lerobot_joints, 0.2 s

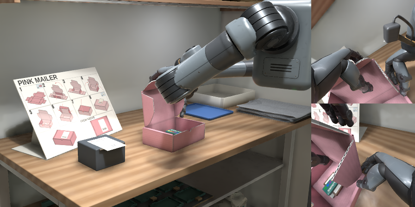R joints 13 56 -31 107 70 -54 47, 518 -187 874, -30 60 -74, 93 3 -36, 32, tips 17 22 124, 26 71 124, 6 70 124, -15 71 121. L joints 51 18 -72 100 0 -80 80, 549 -133 989, 29 -7 -95, -94 17 -30, 75, tips 17 -1 124, 28 -92 124, 6 -92 125, -17 -92 121. Torso joints 717. Base. Camera -160 1202 1292, 48 -85 -23, -87 -49 1
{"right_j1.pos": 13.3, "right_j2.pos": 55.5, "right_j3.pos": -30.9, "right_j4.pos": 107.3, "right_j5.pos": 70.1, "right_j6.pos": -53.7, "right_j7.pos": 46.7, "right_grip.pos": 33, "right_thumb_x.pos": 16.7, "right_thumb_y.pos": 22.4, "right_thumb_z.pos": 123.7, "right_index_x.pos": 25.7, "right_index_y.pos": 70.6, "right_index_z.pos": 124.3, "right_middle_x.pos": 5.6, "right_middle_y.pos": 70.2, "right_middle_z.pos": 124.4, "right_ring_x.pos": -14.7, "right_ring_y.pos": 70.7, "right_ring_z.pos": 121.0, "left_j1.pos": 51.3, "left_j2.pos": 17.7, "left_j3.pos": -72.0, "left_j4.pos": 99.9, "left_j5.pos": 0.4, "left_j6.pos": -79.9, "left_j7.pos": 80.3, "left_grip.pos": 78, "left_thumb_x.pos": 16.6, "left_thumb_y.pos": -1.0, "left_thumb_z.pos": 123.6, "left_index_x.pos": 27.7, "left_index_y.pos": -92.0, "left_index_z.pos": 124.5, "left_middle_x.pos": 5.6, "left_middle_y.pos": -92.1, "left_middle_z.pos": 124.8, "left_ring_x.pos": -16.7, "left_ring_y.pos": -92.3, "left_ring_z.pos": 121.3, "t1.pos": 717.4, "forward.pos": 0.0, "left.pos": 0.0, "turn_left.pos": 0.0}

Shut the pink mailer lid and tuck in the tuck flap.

{"right_j1.pos": 12.9, "right_j2.pos": 55.0, "right_j3.pos": -31.5, "right_j4.pos": 106.6, "right_j5.pos": 69.0, "right_j6.pos": -52.7, "right_j7.pos": 46.1, "right_grip.pos": 17, "right_thumb_x.pos": 11.7, "right_thumb_y.pos": 36.1, "right_thumb_z.pos": 120.6, "right_index_x.pos": 25.3, "right_index_y.pos": 71.2, "right_index_z.pos": 124.3, "right_middle_x.pos": 5.6, "right_middle_y.pos": 69.5, "right_middle_z.pos": 124.3, "right_ring_x.pos": -14.4, "right_ring_y.pos": 70.9, "right_ring_z.pos": 121.1, "left_j1.pos": 50.7, "left_j2.pos": 17.9, "left_j3.pos": -71.1, "left_j4.pos": 103.4, "left_j5.pos": 3.5, "left_j6.pos": -83.8, "left_j7.pos": 78.9, "left_grip.pos": 78, "left_thumb_x.pos": 16.7, "left_thumb_y.pos": -0.7, "left_thumb_z.pos": 123.5, "left_index_x.pos": 27.5, "left_index_y.pos": -92.2, "left_index_z.pos": 124.5, "left_middle_x.pos": 5.6, "left_middle_y.pos": -92.3, "left_middle_z.pos": 124.8, "left_ring_x.pos": -17.0, "left_ring_y.pos": -92.4, "left_ring_z.pos": 121.3, "t1.pos": 716.3, "forward.pos": 0.0, "left.pos": 0.0, "turn_left.pos": 0.0}
